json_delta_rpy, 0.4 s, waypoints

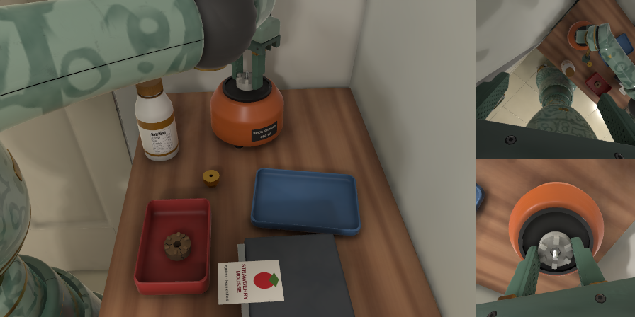R 565 2 922, 0 -2 -100, -21 98 -1, 39. L 484 134 1420, 7 0 -100, 0 -100 0, 110. Camera 205 -538 1339, 38 61 -69, 84 -54 -1

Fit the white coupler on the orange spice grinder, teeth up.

{"right": {"position": {"x": -0.1, "y": 0.1, "z": -0.2}, "rotation": {"roll": -0.1, "pitch": 0.0, "yaw": 0.0}, "grip": 0.49}, "left": {"position": {"x": 0.3, "y": -0.1, "z": -0.3}}}
